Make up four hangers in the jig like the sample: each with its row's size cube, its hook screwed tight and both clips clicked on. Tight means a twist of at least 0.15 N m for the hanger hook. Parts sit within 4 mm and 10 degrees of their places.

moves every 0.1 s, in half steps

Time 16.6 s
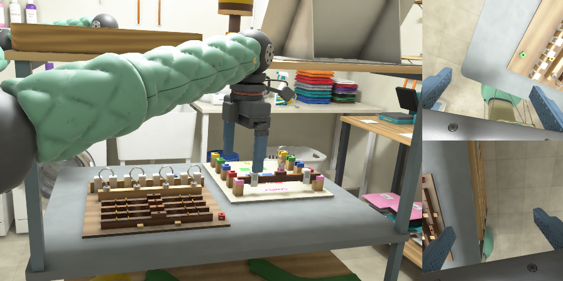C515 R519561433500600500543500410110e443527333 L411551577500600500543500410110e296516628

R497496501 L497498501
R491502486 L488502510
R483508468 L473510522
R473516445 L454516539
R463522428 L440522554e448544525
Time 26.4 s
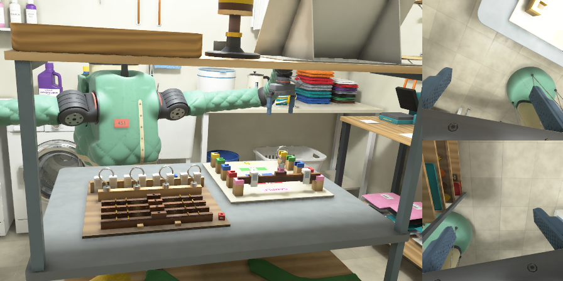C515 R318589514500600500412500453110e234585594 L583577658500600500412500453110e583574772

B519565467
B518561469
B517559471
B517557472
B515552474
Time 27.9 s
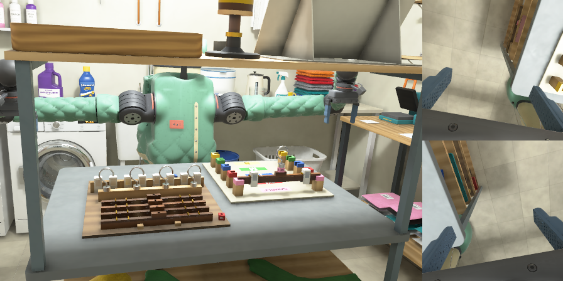C515 R344589545500600500403500474110e281586642 L635577625500600500403500474110e661574737

hold
hold
hold
R504496502500498500460
R516496500500492500460
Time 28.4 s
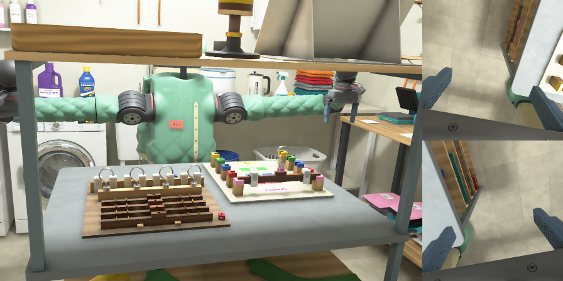C515 R344590545500600500404500473110e281585642 L635577625500600500403500474110e661574737

R531494496500484500460
R548492494500476500460
R562490494500470500460
R572488493500466500476
R574488492500464500500
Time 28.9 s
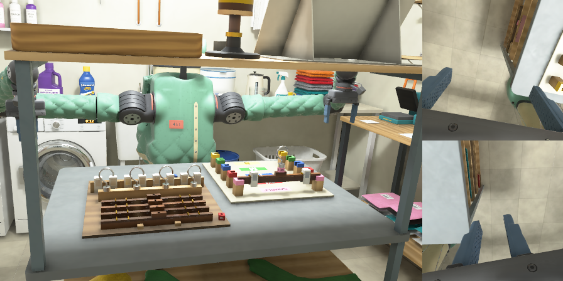C515 R358588543500600501413500451032e284576634 L635577625500600500403500474110e661574737

R576488493498464499500
R572488493498464499500
R572490493500464500500e525442457
R573490491500464500500
R574488494501464498500
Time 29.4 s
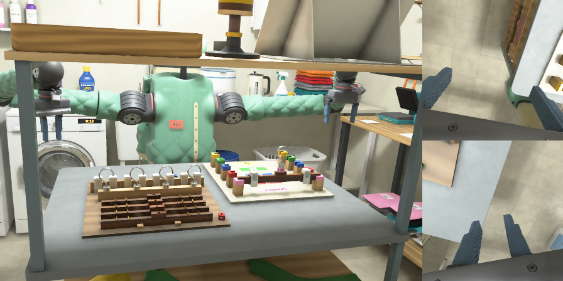C515 R379586540499600500435500424032e290562623 L635577625500600500403500474110e661574737

R574490492501464498500
R574492492498464499500
R572492493498464499500e538450454
R572492493501464498500e543446453
R573490491500464500500
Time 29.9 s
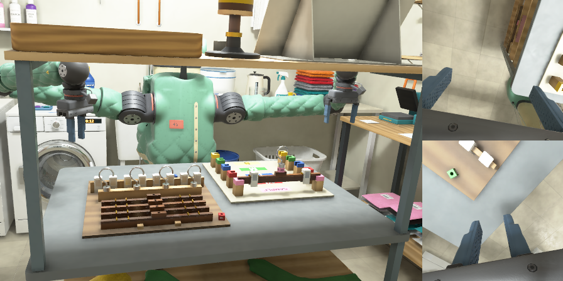C515 R399584537500600500464500407032e299549611 L635577626500600500403500474110e661574737

R571492490498464499500
R573492491499464497500
R570494492501466498500
R570494492500466500500e553464451
R572494493500464500500e557460453
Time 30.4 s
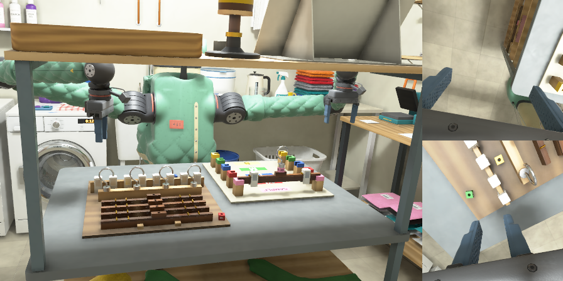C515 R420583534500600500498500400032e312540599 L635577625500600500403500474110e661575737

R569494494498466499500e556468455
R560496494498470499500e549478458
R547498493501476498500e542486464
R534496496501482498500e533490472
R522496498498488499500e524494481
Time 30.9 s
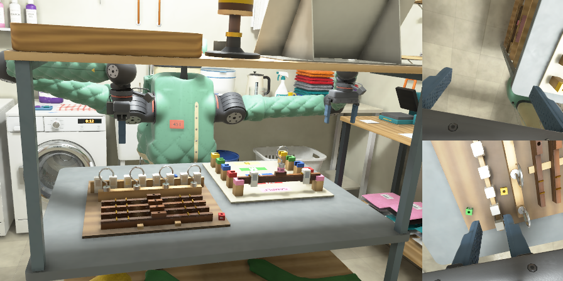C515 R435582532500600500524501403032e323533590 L635577625500600500403500474110e661574737

R509498500498494499500e516498488
hold
hold
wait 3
R495500502
hold
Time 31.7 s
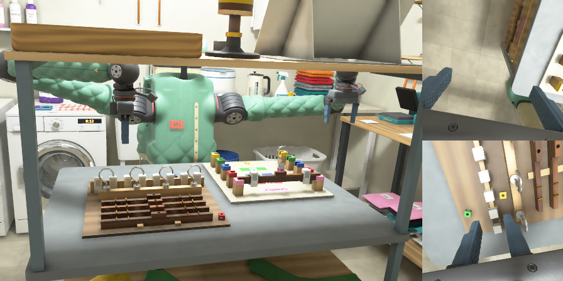C515 R437582532500600500526500404032e324533589 L635577626500600500404500474110e661575737

hold
hold
R513498484
R531502467
R549518451e561488453
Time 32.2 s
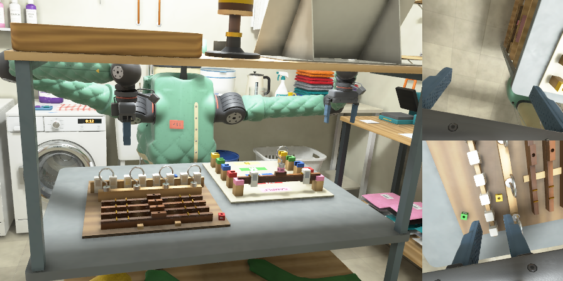C515 R440583528500600500526500404032e328533586 L635577626500600500404500474110e661575737

R561532442500500500500e575490445
R566542435e582498439
R567544434e584506440
R567546434e588510441
R567546434e589516443
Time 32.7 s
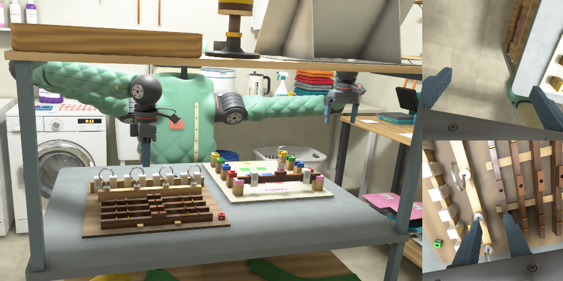C515 R458594510499600501526501404032e348532572 L635577625500600500403500474110e661575737

R568544432e594520443
R570544433e597524445
R570544433e597526450
R566546435e597530454
R562546440e592534459
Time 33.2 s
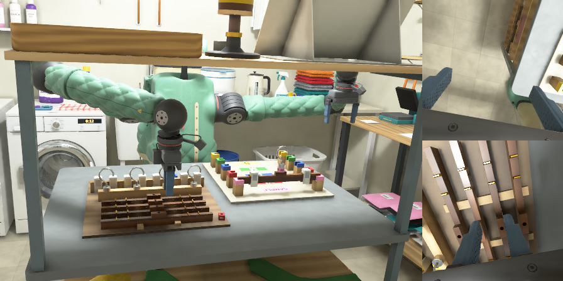C515 R478607492500600501526501404032e371537559 L635577626500600500403500474110e661575737

R550544449e583536463
R531542467e557534474
R515540485e534530482
R502534496e521528486
R499528502e517522489
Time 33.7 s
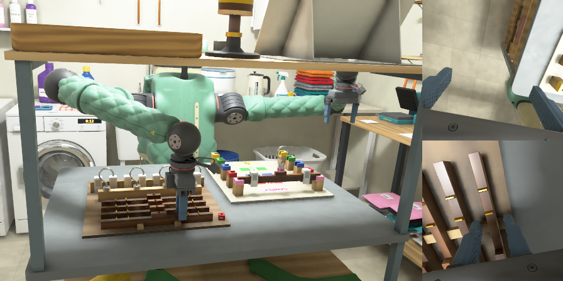C515 R486620483500600500526500404032e382544554 L635577626500600500403500474110e661575737

R499514502
R499502502
hold
hold
R497502501500500500468
hold
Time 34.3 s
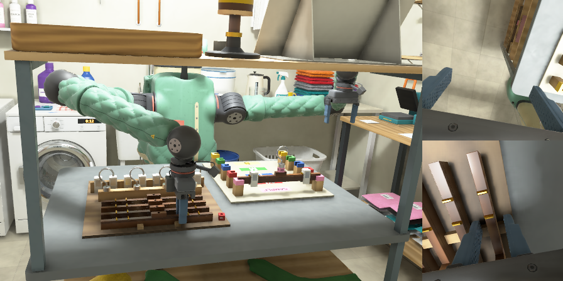C515 R486621483500600500526500404032e382544553 L635577626500600500404500474110e661574737

hold
hold
hold
hold
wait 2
R497478501
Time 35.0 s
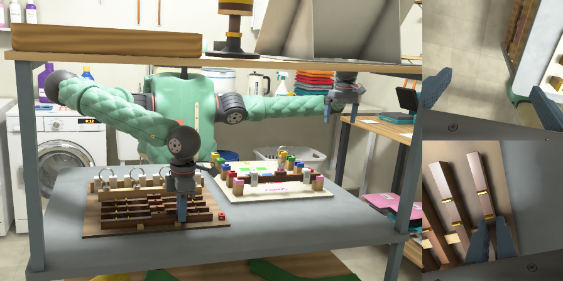C515 R486621483500600500526500404011e382544553 L635577626500600500403500474110e661574737

R498452504
R503422511e515472506
R510408524e519464508
R523406542e522460510
R535422557e525464509
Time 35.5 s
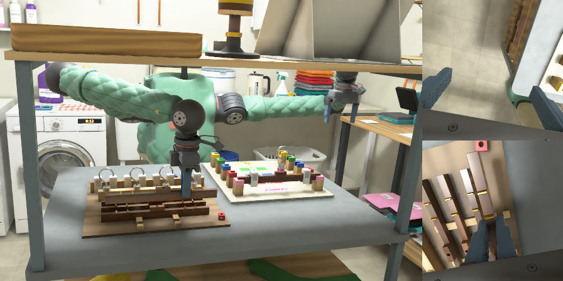C515 R489603488500600500526500404011e382535557 L635577626500600500404500474110e661575737

R545440569e528468506
R551458579e529474504
R552474585e533480502
R555484588e537484499
R559490590e541486499
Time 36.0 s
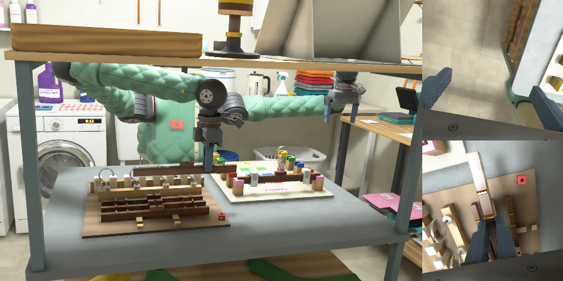C515 R504593510500600500526500404011e387526559 L635577626500600500403500474110e661574737

R560494587e547488498
R564498584e556490496
R566498580e561490496
R570498578e570492496
R574496573e576494497
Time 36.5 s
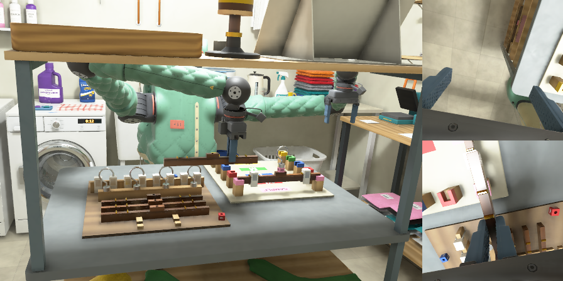C515 R520592530499600500526500403011e400521560 L635577626500600500404500474110e661574737

R579496569e582496499
R584496567e590496501
R583496560e591498503
R586498559e597502504
R588496556e600504508
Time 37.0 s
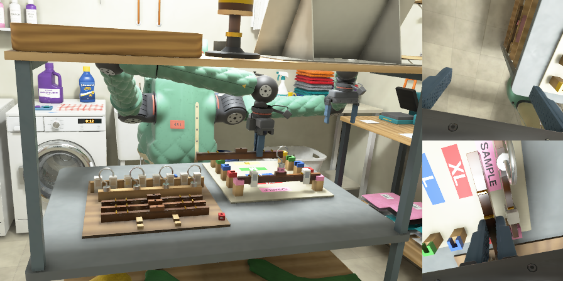C515 R546592550499600500526500404011e421518562 L635577626500600500403500474110e661574737

R588496556e601506511
R587502553e600512512
R582508550e597516513
R568520543e585522511
R548532533e567526506
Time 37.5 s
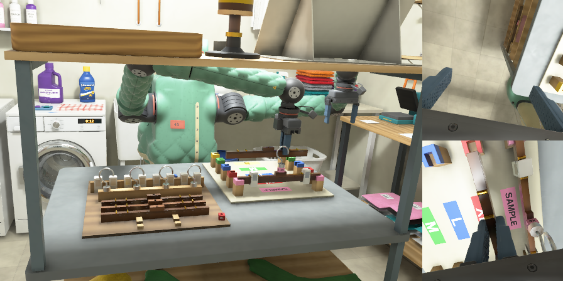C515 R570595563499600500526500404011e444519566 L635577626500600500403500474110e661574737

R524536519e544528498
R505528507e525524495
R497514501
hold
hold
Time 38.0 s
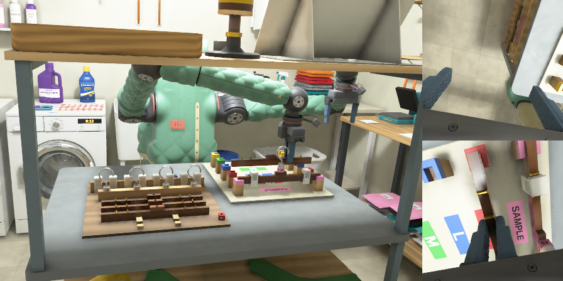C515 R573602566500600500526500404011e448522565 L635577625500600500403500474110e661574737

hold
hold
hold
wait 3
R497498501
R497502501
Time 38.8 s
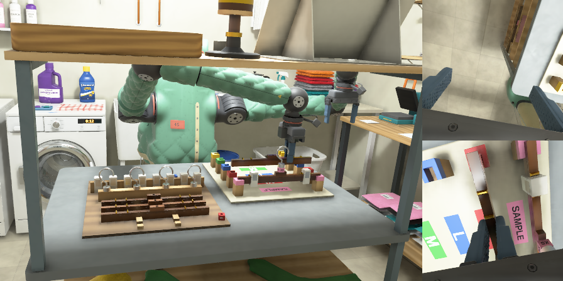C515 R573602566500600500526500404011e448522565 L635577626500600500403500474110e661574737

R497506501499500502500
R496508500
R496508500499500502500
R496508500
R497508501499500502500
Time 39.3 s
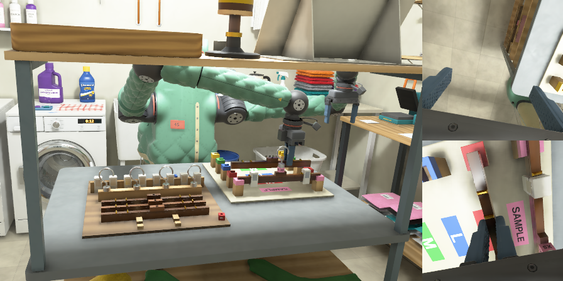C515 R573605565498600500526500404011e449523565 L635577626500600500403500474110e661574737

R497506501
R497504501499500502500
R496502503
R497500505
hold
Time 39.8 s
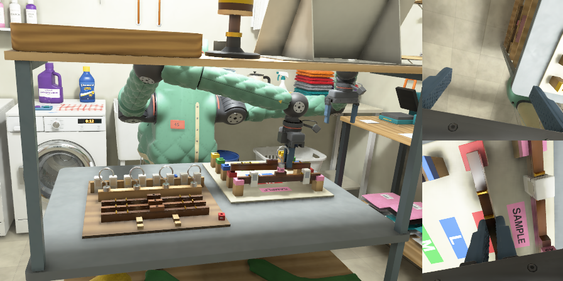C515 R573607565498600499526500403011e450524565 L635577626500600500403500474110e661574737

R496500507
R497502505
R501502503
R502500501e520510501
R500500500501500498500e515508501
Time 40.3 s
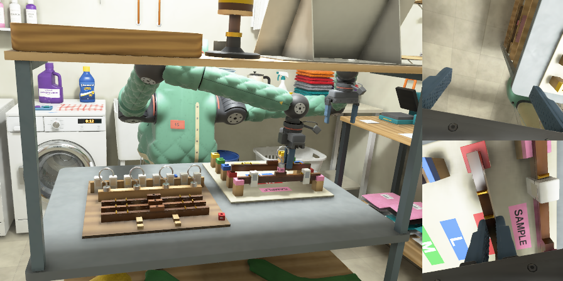C515 R574608566497600499526500404011e451524565 L635577626500600500404500474110e661574737

R499500502e513514498
Re513516498
R498498499
R498498499500498500500
R498498499
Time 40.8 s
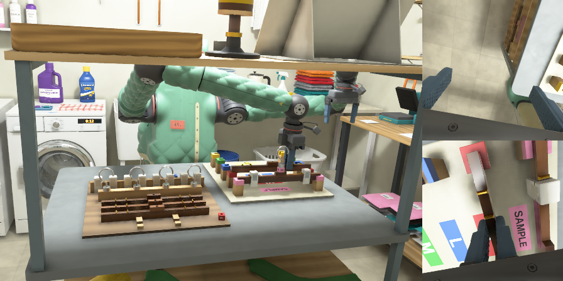C515 R574608566498600500527501404011e451525565 L635577626500600500403500474110e661574737

hold
R498498499
R496502500499500497500
R496506500
R496508500
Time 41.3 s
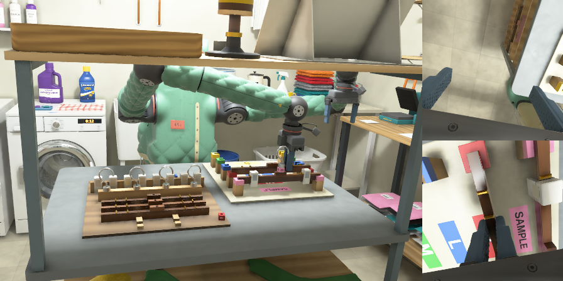C515 R574610566499600500527500404011e450525564 L635577626500600500403500474110e661574737

R497508501
R497506501501500498500
hold
hold
R497496501500500500500
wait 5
